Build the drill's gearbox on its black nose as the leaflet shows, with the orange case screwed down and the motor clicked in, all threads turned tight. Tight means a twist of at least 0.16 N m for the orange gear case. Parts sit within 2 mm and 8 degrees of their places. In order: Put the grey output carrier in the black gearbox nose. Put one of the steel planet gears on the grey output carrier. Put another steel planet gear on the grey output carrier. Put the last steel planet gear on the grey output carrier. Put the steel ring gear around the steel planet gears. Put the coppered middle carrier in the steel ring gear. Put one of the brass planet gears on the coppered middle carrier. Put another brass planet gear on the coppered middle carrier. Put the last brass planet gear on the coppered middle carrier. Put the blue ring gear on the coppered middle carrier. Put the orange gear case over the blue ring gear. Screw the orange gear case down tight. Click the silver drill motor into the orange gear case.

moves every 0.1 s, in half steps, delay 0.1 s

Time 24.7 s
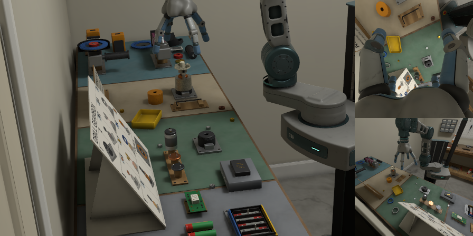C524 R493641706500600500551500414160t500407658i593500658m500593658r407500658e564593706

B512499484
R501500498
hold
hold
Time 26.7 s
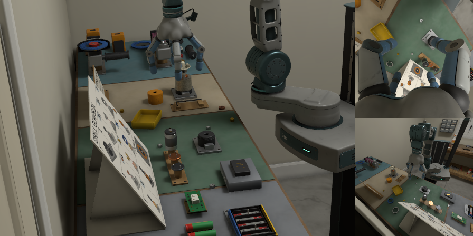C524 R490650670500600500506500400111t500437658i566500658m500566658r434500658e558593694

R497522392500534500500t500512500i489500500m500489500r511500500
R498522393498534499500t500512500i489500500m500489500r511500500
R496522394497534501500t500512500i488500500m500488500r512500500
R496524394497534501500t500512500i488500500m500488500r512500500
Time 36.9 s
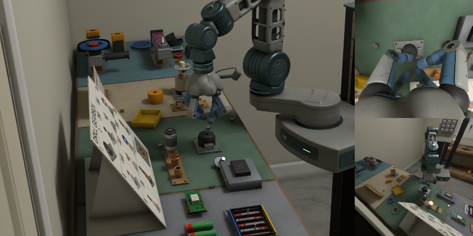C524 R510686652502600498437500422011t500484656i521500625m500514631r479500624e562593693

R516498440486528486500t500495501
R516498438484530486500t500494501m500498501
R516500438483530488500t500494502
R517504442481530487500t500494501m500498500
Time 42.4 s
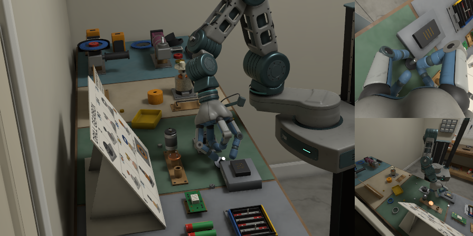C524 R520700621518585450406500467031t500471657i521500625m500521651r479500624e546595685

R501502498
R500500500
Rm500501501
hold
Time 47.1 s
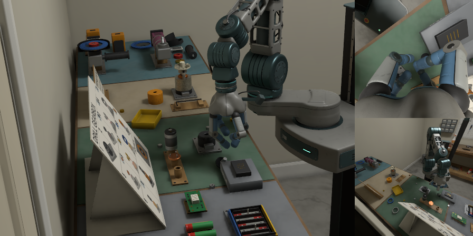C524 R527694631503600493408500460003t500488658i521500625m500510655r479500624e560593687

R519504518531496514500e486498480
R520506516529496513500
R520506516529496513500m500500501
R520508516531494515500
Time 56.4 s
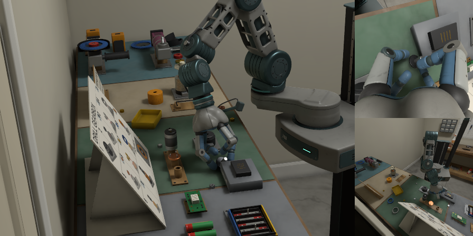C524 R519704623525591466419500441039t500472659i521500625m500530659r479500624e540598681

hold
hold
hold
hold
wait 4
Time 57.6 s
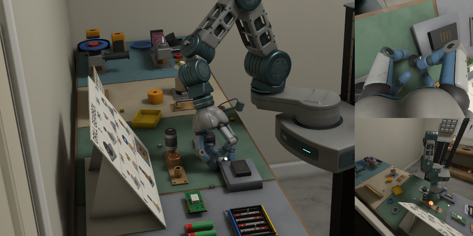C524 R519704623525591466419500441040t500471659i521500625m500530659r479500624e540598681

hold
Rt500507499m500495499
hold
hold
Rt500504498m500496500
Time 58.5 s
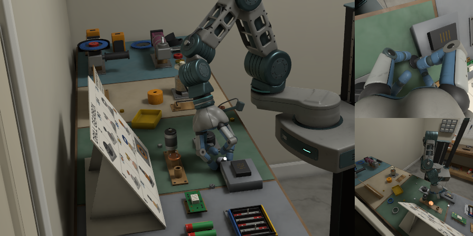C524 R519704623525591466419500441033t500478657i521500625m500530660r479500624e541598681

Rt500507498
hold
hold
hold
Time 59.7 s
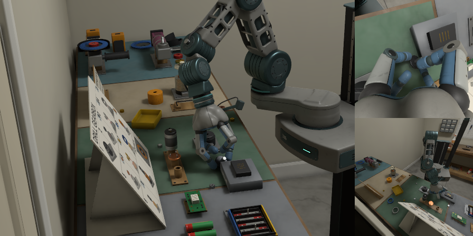C524 R519703623525591465419500441032t500480657i521500625m500531660r479500624e541597682

R498484506
R499484504
hold
hold
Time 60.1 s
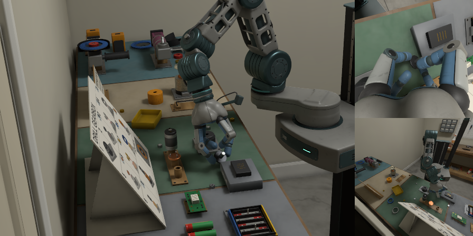C524 R519699624525591466419500442032t500480657i521500625m500531660r479500624e543596684

R500500500
hold
hold
R504494506505500504500
R510490512510502508500
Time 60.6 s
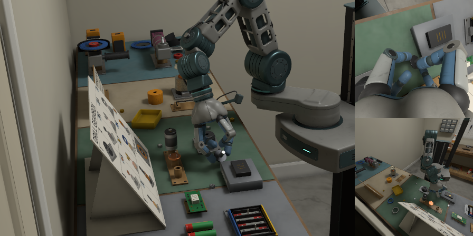C524 R519699625525591466419500442032t500480657i521500625m500531660r479500624e543596684

R517486517515506512500
R520484520521506514500
R520486520524506515500
R521490518526506516500
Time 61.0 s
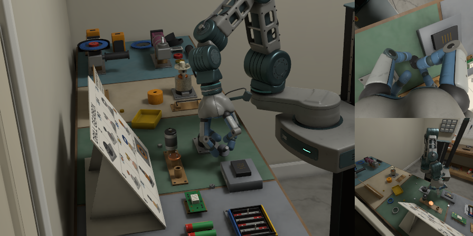C524 R522696628517595475417499444032t500480657i521500625m500531660r479500624e551594687

R519494518526506516500
R517496519527504514500
R517498519527504514500
R517500517526506516500
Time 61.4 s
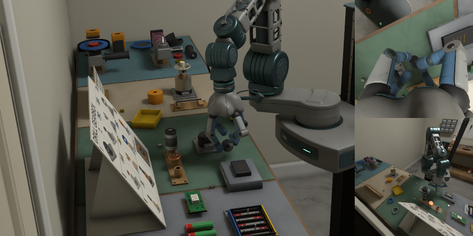C524 R525695633503600495415500448032t500480657i521500625m500531660r479500624e558593688

R516498514526506516500
R515500516527504514500
R515502516527504514500
R517502517527504514500
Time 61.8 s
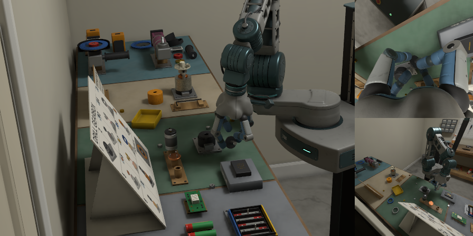C524 R528695637493599511413500451032t500480657i521500625m500531660r479500624e558593686

R517502517527504514500
R516504514527504514500
R515506512527504514500
R515510512527502514500
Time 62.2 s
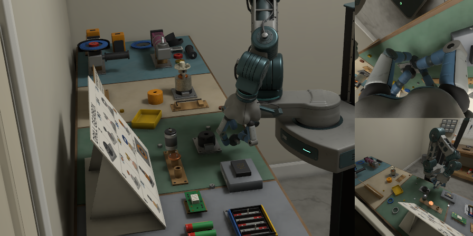C524 R532695642483593533411500454032t500480657i521500625m500531660r479500624e557593677

R514514509526500511500
R511520506522500510500e508514437
R509522503516500508500e508514448
R508522507511500506500
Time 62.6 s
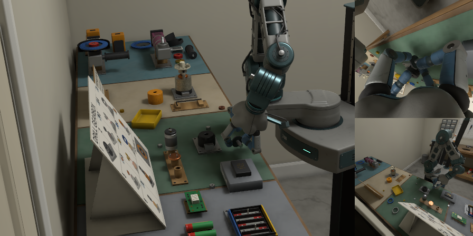C524 R534699644475584548411500454032t500480657i521500625m500531660r479500624e557594663

R504516501506500502500
R501512498
R500510500500500500500
R500508500
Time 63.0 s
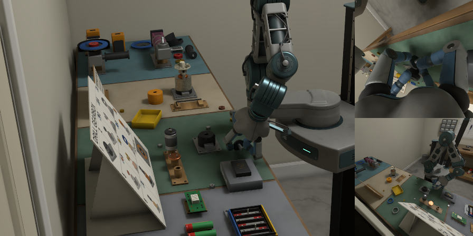C524 R535702644474581552411500454032t500480657i521500625m500531660r479500624e558596657

hold
hold
hold
Rt500496499m500503499
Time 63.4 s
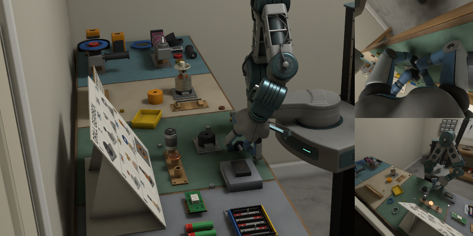C524 R535703644473581552411500454032t500480657i521500625m500531660r479500624e558596656

hold
Rt500496499m500503499
Rt500496499m500504500
Rt500494500m500503499
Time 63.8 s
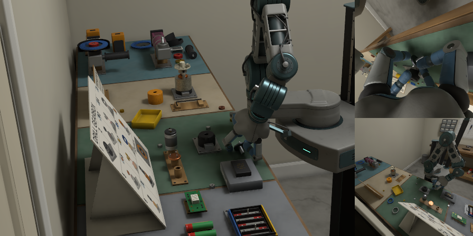C524 R535703644473581552411500454039t500476656i521500625m500534660r479500624e558596656

Rt500492501m500503499
Rt500491502m500503499
Rt500490502m500503499
Rt500493501m500503499
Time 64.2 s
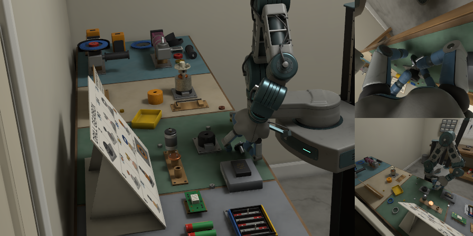C524 R535703644473581552411500454052t500467657i521500625m500538659r479500624e558596656

Rm500503499
hold
hold
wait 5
R500498500494504498500
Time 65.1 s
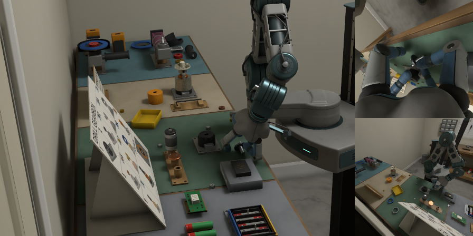C524 R535703644473581552411500454061t500461658i521500625m500541658r479500624e558596656

R501496498487506495500
R500496500480508491500
R500496500476508489500
R498494499472508488500
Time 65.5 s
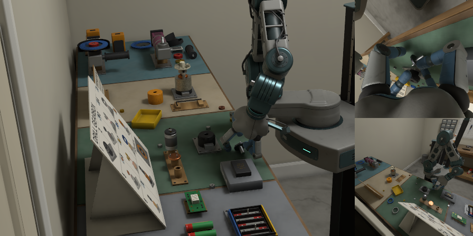C524 R535702644478586545410500457061t500461658i521500625m500541658r479500624e557595663

R499494502471506487500
R499496504469504486500
R499496504469502486500
R498496506469502486500
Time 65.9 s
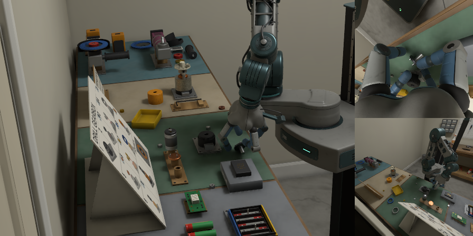C524 R535702643488596527408500462061t500461658i521500625m500541658r479500624e557593679

R498496506469502486500
R498498506469500486500
R498500506468500488500
R498500506468500488500
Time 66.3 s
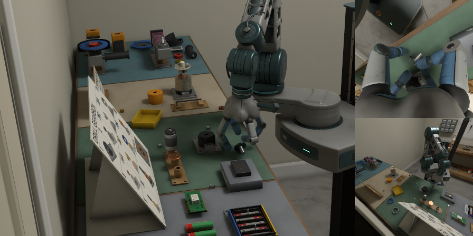C524 R535701644497600507407500463061t500461657i521500625m500541658r479500624e561593693

R498500506469500486500
R497500503469500486500
R498502506469500486500e505504521
R498504506468500488500
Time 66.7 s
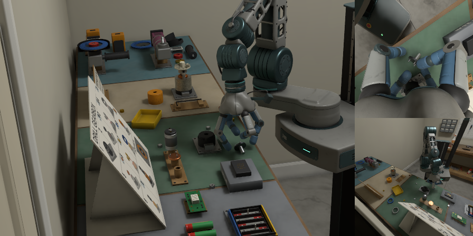C524 R535701644508598482407500462061t500461658i521500625m500541658r479500624e565593700

R500504506470500489500
R497502501474500490500
R497502501480500491500
R501502504485500495500
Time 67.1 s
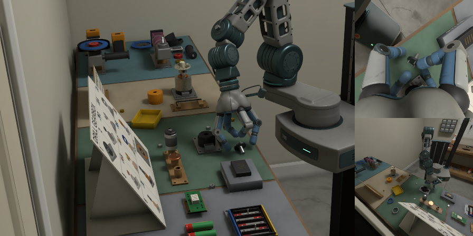C524 R535702644515591461407500462061t500461657i521500625m500541658r479500624e563594703

R499502502489500496500
hold
hold
hold
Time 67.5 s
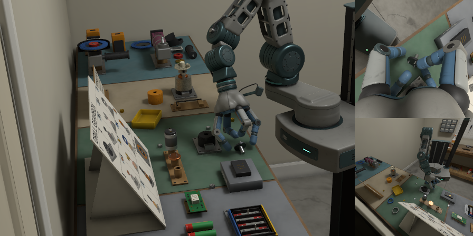C524 R535702645518587454407500462061t500461657i521500625m500541658r479500624e561595704

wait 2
R499504502500502500500
R501508503e502508505
R501508503
hold
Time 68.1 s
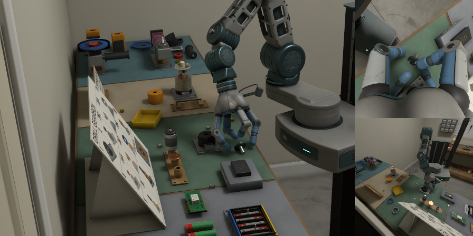C524 R534703645518587454407500463061t500461657i521500625m500541658r479500624e561595704

hold
hold
hold
Rt500507500m500495500
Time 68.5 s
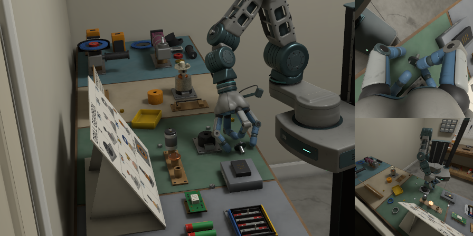C524 R535703645518587454407500463061t500461657i521500625m500541658r479500624e561596704

hold
Rt500507500
Rm500497500
hold
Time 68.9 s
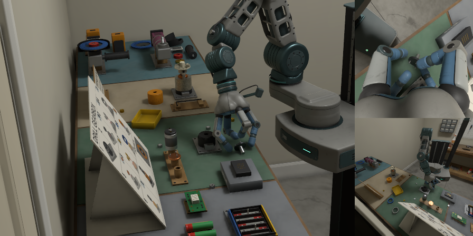C524 R535703645518587454407500463050t500468658i521500625m500537658r479500624e561596704

hold
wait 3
Rt500505501m500497501
hold
Rt500506500m500497501
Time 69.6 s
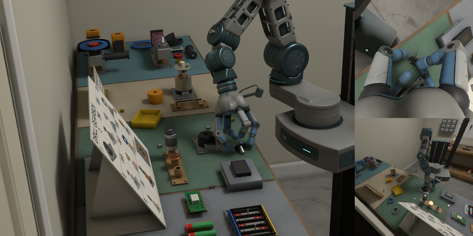C524 R535703645518587454407500463043t500471658i521500625m500534658r479500624e561596704

Rt500505499m500497501
Rm500497500
Rm500496500
Rm500495500
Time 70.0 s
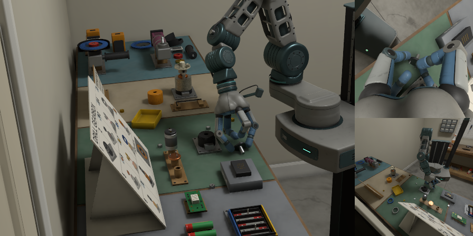C524 R535703645518587454407500463035t500477658i521500625m500531659r479500624e561596704

Rt500502500
Rt500503500m500495499
R500502500t500505499m500494499
Rt500505498
Rt500506498
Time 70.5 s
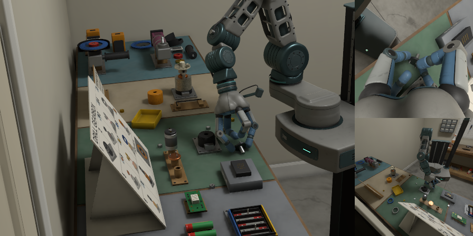C524 R535703645518587454407500463033t500477658i521500625m500529660r479500624e561596704

R500498500t500506497
R500486500504502501500
R498474499509500503500
R496464501515498505500
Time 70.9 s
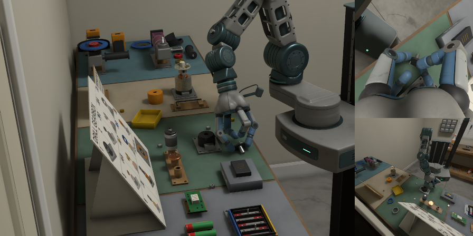C524 R535702645518587454407500464032t500479657i521500625m500531661r479500624e562595705

R489458502521496508500
R482460504526496510500
R476466506529494513500
R472472507529494513500
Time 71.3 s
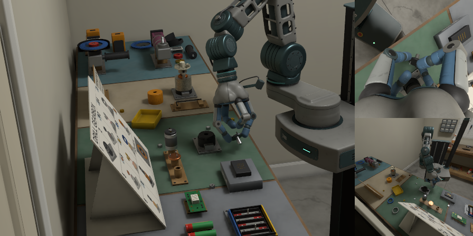C524 R532694646513594468408500462032t500479657i521500625m500531661r479500624e568593705

R471474509529494513500
R471478509529492513500
R474482508529492513500
R474488508529494513500
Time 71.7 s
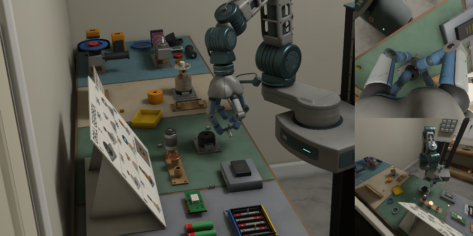C524 R527689648506599486409500458032t500479657i521500625m500531661r479500624e567593703

R474492508529494515500
R476496508531494515500
R478500507530494517500
R478502507530494517500
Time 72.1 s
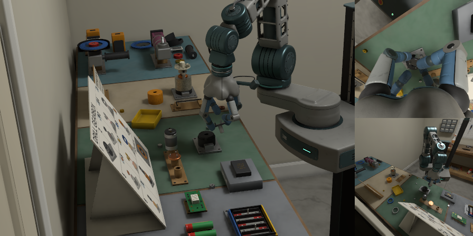C524 R520687651495599510412500453032t500479657i521500625m500531661r479500624e563593697

R478504509530494517500
R478506507528494517500
R478506507528494517500
R481506506525494513500
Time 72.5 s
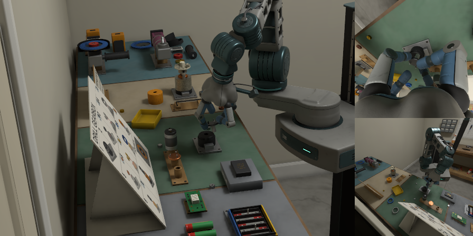C524 R516687653483594529414500450032t500479657i521500625m500531661r479500624e559594687

R485506505521494512500
R488504504516496510500
R492502504510498508500
hold
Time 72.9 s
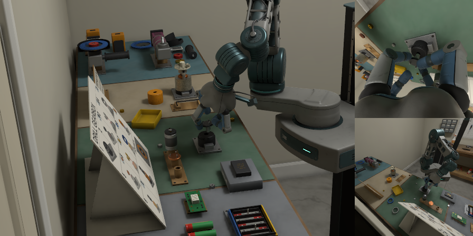C524 R512688654474587541415500447032t500479657i521500625m500531661r479500624e556595677

R497500501504498501500
hold
hold
hold
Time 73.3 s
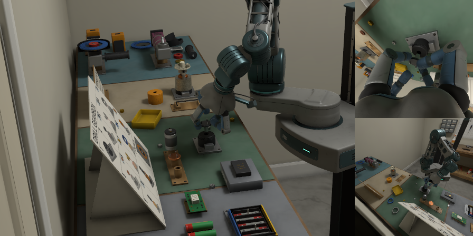C524 R511688655472586544416500446032t500479657i521500625m500531661r479500624e556595675

hold
R502502501499498504500
R503504503497494508500
R503506503497492509500
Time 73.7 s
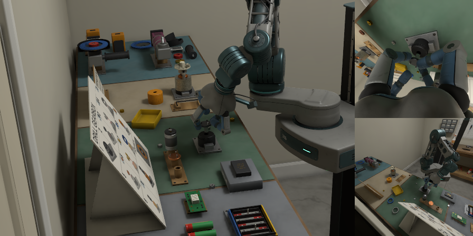C524 R511688655471585543416499445032t500479657i521500625m500531661r479500624e556595676

R503506503497492509500
R501506503497494508500
R501506503498496506500
R502504501
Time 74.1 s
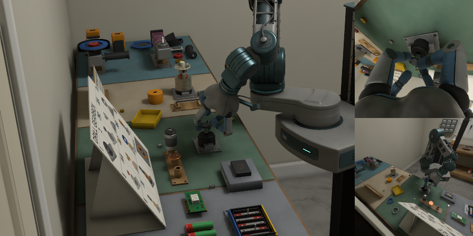C524 R512689655463584540420492441032t500479657i521500625m500531661r479500624e558595679

hold
R500500500500498500500
hold
R500500500
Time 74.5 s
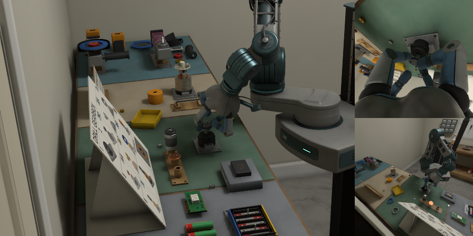C524 R512690655461584539420491440032t500479657i521500625m500531661r479500624e559594679

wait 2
R500502500
R500504500
R500506500
R500508500
R500508500
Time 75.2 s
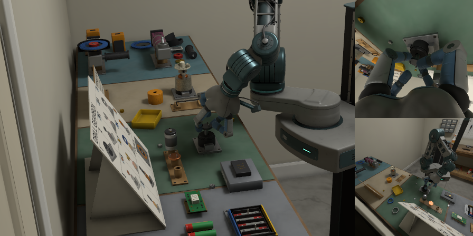C524 R512691655461584538421491440032t500479657i521500625m500531661r479500624e559595679

R500508500
R500508500
R500510500
R500510500
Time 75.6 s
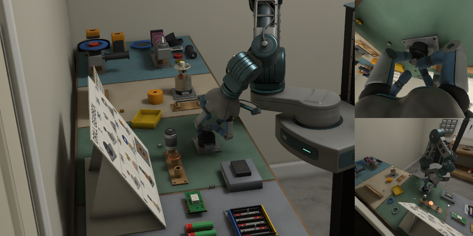C524 R512693655461584539421491440032t500479657i521500625m500531661r479500624e558595678

R500508500e504508495
R500506500
hold
R500502500
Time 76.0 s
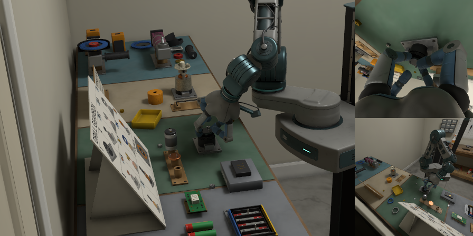C524 R512695655461584539421491440032t500479657i521500625m500531661r479500624e559596677

hold
hold
hold
Rt500496499m500504500
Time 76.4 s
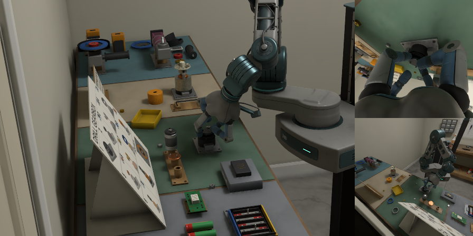C524 R512695655461584539421491440032t500480657i521500625m500531661r479500624e559596677

Rm500503499
Rt500496499m500503499
Rt500495499m500503499
Rt500493501m500503499
